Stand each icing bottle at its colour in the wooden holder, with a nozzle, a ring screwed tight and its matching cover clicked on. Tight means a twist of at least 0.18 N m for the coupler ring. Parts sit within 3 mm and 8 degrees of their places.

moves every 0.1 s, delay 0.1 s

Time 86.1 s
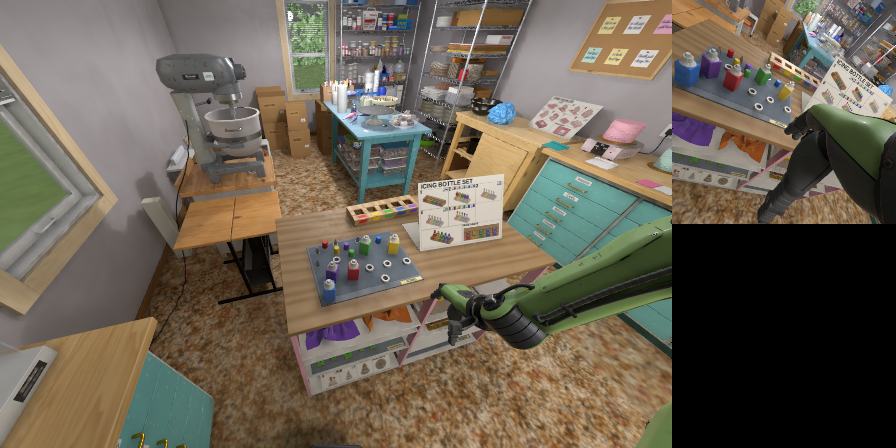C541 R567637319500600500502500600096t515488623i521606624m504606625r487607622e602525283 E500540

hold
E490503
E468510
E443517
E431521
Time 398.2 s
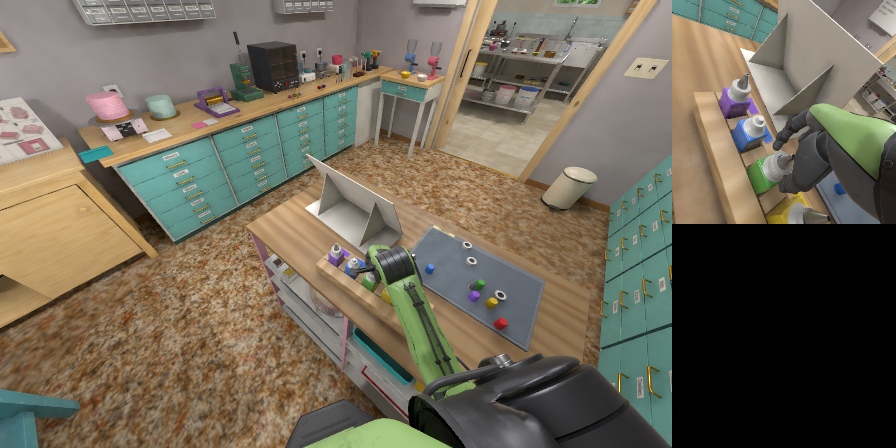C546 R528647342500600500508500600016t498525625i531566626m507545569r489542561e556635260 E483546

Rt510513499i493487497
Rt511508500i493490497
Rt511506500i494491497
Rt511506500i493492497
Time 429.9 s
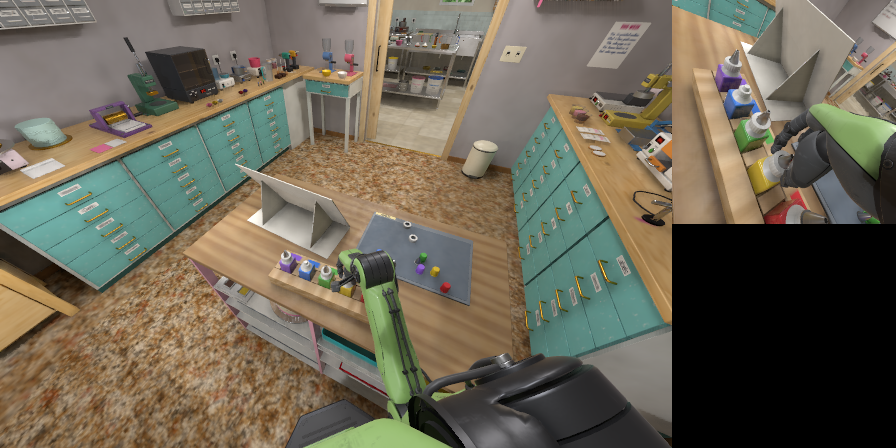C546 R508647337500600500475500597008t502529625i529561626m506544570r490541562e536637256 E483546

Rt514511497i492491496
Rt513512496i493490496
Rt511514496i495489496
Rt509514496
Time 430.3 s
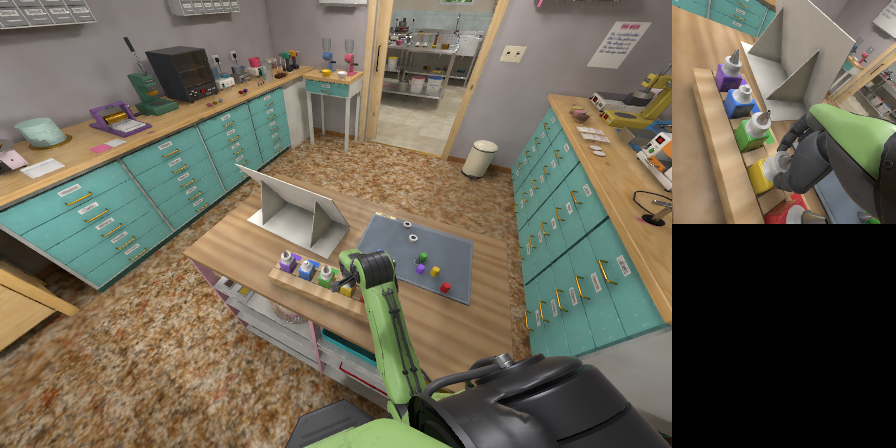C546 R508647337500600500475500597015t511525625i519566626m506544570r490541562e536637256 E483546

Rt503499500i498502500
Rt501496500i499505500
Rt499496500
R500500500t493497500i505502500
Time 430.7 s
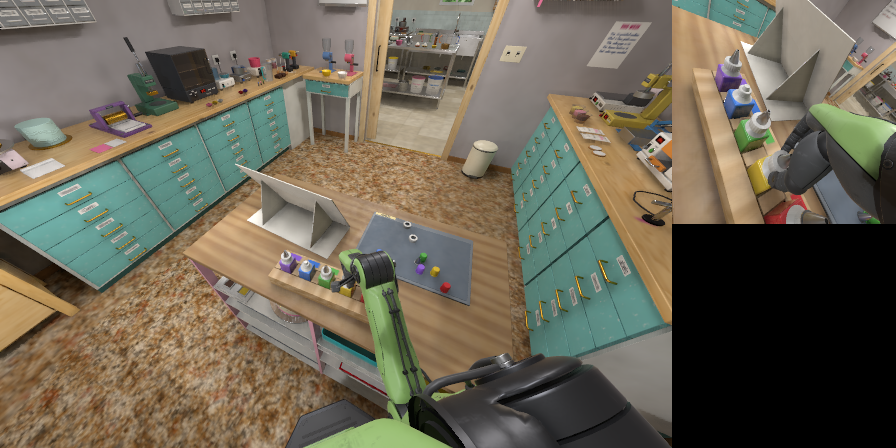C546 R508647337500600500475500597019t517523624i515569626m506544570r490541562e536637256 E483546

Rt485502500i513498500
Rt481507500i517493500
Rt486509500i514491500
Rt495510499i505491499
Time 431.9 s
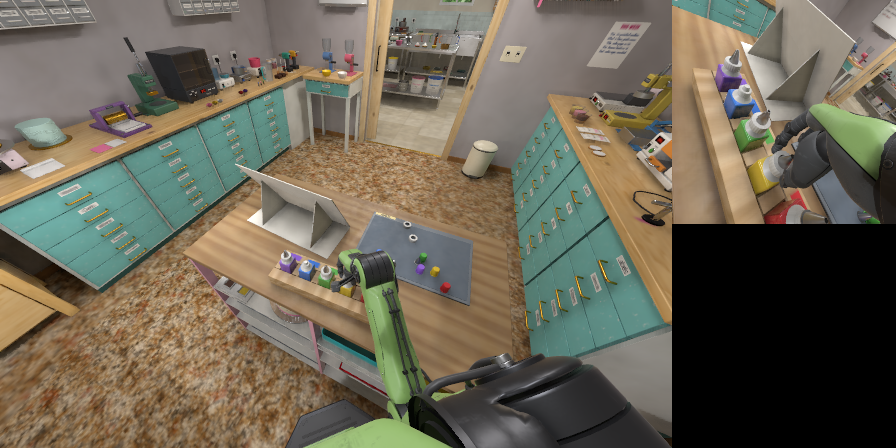C546 R508647337500600500475500597010t502529625i528562626m506544570r490541562e536637256 E483546

Rt513511496i492490496
Rt512513496i493489496
Rt510514496i496488497
Rt504500500i497501500
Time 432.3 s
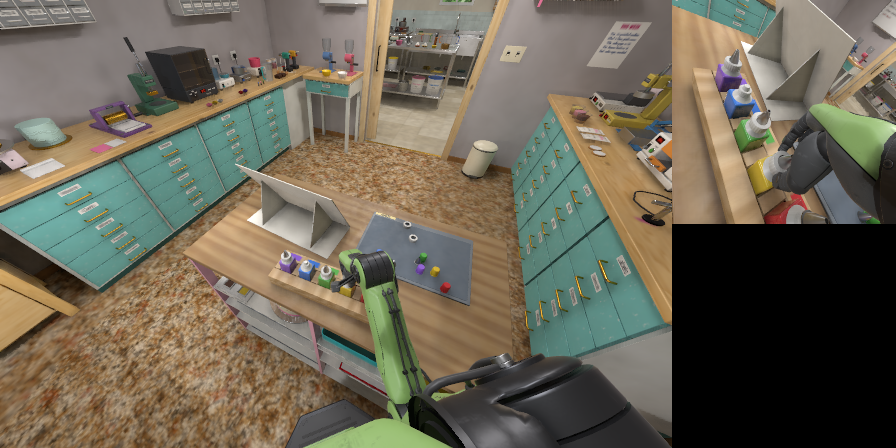C546 R508647337500600500475500597016t513524624i517566626m506544570r490541562e536637256 E483546

Rt502497499i499504500
Rt500495500i499505500
R500500500t496497500i503503500
Rt488500500i510500500
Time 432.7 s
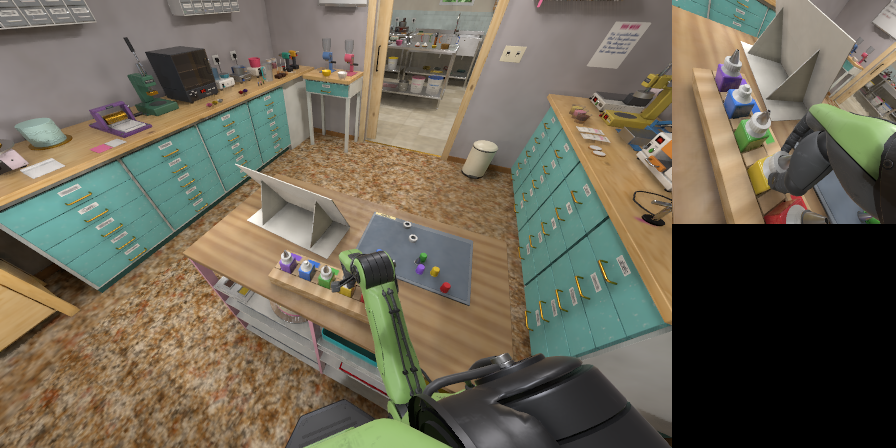C546 R508647337500600500475500597020t517522624i515570626m506544570r490541562e536637256 E483546

Rt482505500i516495500
Rt483509500i516492500
Rt491510500i509491500
Rt501512499i500489498
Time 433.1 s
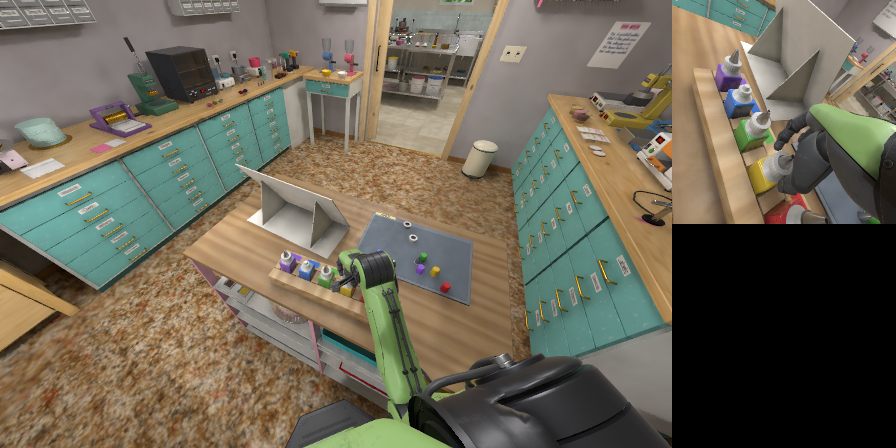C546 R508647337500600500475500597017t500524625i530567626m506544570r490541562e536637256 E483546

Rt509513499i493487497
Rt510512499i492488497
Rt511507500i493491497
Rt512506500i494492497
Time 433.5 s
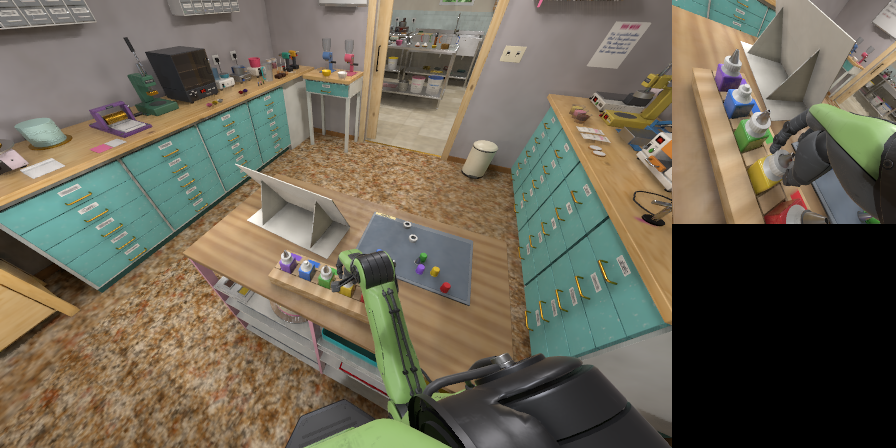C546 R508647337500600500475500597004t499533624i531560626m506544570r490541562e536637256 E483546

Rt513507499i493492497
Rt513508498i492492496
Rt513509497i492492496
Rt513511496i492491496
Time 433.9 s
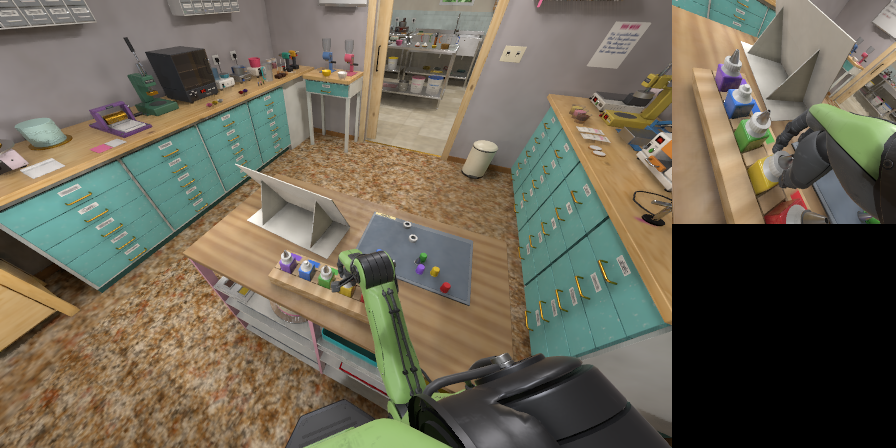C546 R508647337500600500475500597011t504528625i526563626m506544570r490541562e536637256 E483546

Rt512513496i493490496
Rt511514496
Ri498488497
Rt503498499i499502500
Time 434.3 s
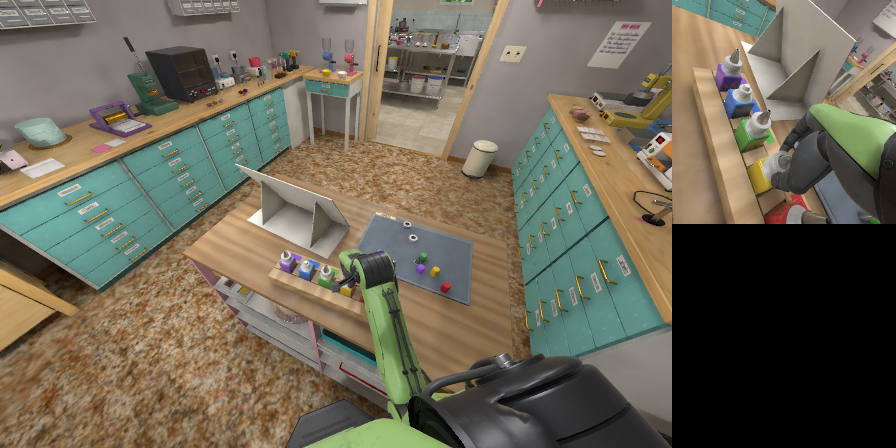C546 R508647337500600500475500597016t515525625i516567625m506544570r490541562e536637256 E483546

Rt500495499i499505500
Rt498495500i501504500
R500500500t491498500i507502500
Rt484503500i514497500
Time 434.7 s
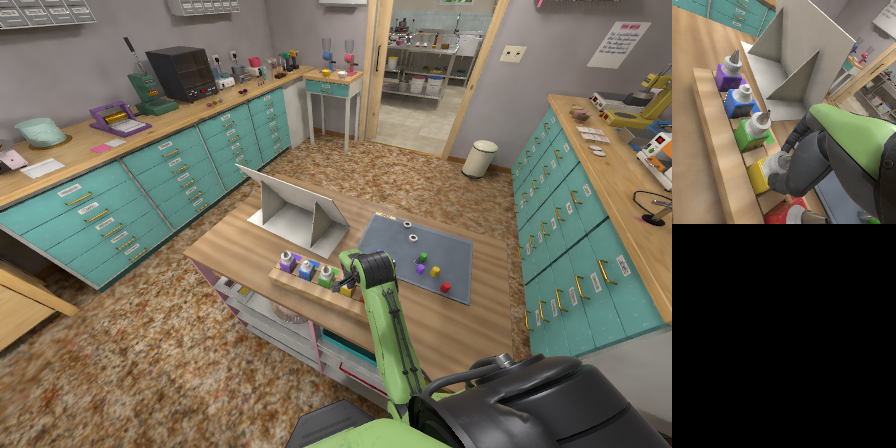C546 R508647337500600500475500597021t517521624i515571625m506544570r490541562e536637256 E483546

Rt481508500i517493500
Rt487510500i512491500
Rt497511500i503490499
Rt506512500i495488498
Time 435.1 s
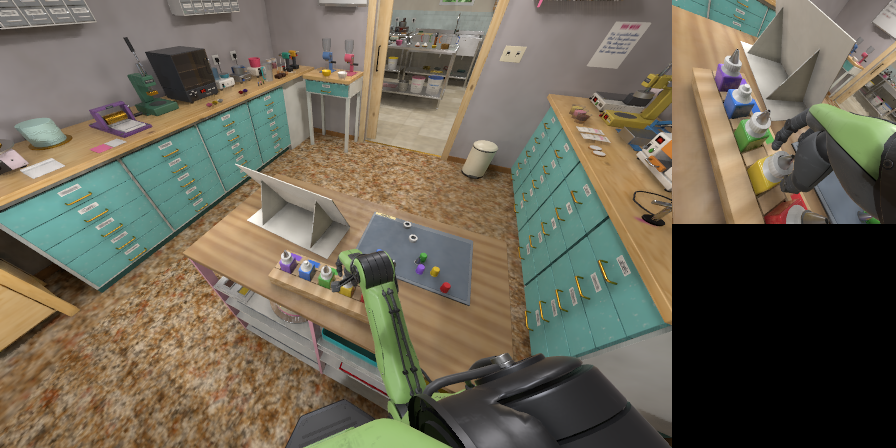C546 R508647337500600500475500597013t497526624i533565626m506544570r490541562e536637256 E483546

Rt510513499i492487497
Rt512508500i494491498
Ri494492497
Rt512507499i493492496
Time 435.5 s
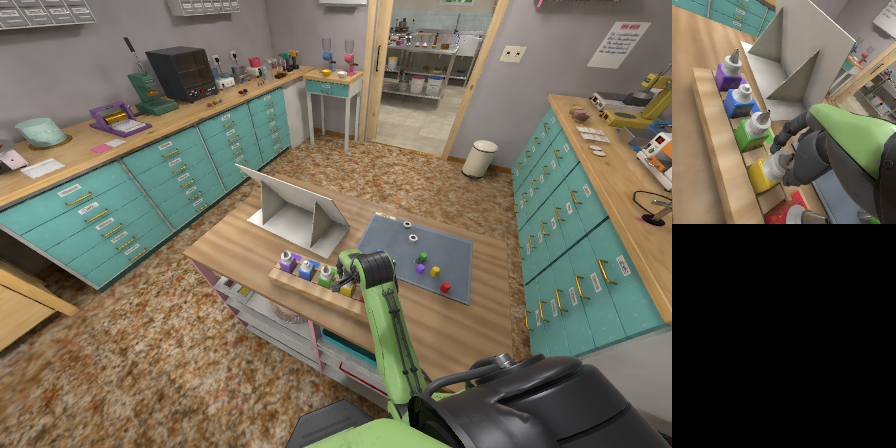C546 R508647337500600500475500597005t499532624i530560626m506544570r490541562e536637256 E483546

Rt512508498i492492496
Rt514509497i492492496
Rt514510497i492491497
Rt514512496i493490496
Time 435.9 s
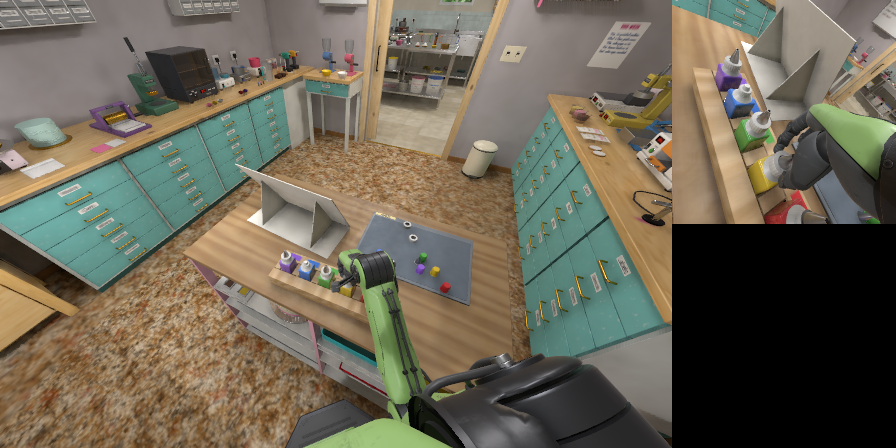C546 R508647337500600500475500597012t504527625i525564626m506544570r490541562e536637256 E483546

Rt512513496i495489496
Rt509514496
Rt503500500i497501500
Rt501496500i498504500
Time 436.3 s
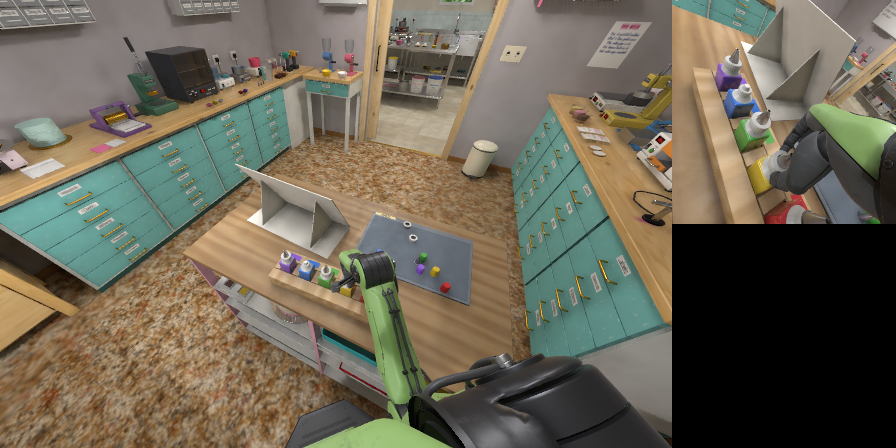C546 R508647337500600500475500597016t516525624i516567625m506544570r490541562e536637256 E483546

Rt500496500i499505500
R500500500t495497500i504503500
Rt487501500i512499500
Rt482506500i517494500
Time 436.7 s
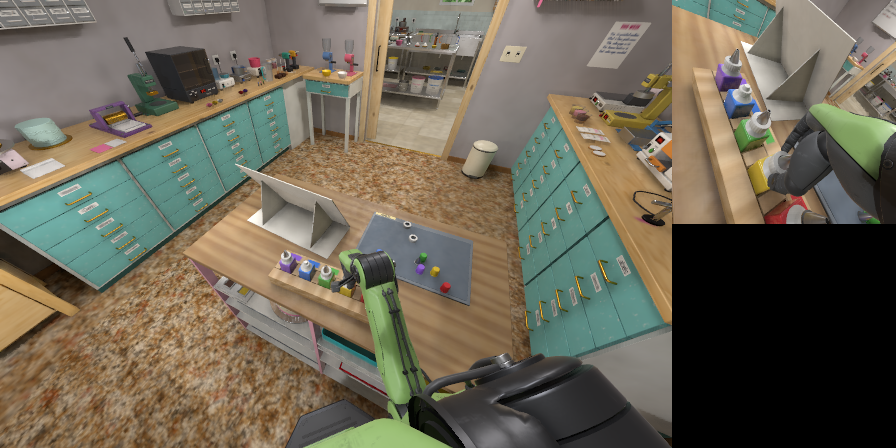C546 R508647337500600500475500597022t516521624i516571625m506544570r490541562e536637256 E483546

Rt483509500i515492500
Rt493510500i507491500
Rt503512499i498489498
Rt510513499i493487497
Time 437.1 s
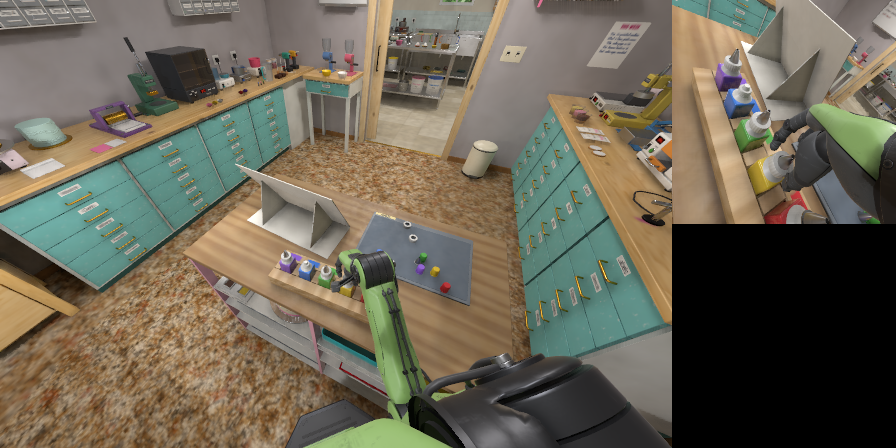C546 R508647337500600500475500597011t496528625i534564626m506544570r490541562e536637256 E483546

Rt512508499i493490497
hold
Rt511507499i493492497
Rt511508499i492492497
